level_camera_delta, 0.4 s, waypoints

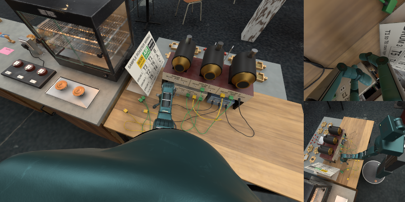R 86 814 493, -5 82 58, -8 -58 81, 34, tips 0 29 106, 20 12 152, -20 12 153. Base. Head 19 60. Camera 852, 0 87 50, 100 0 0

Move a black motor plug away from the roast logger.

R516489502504504500500t500500500i500500500m500500500 B500500500
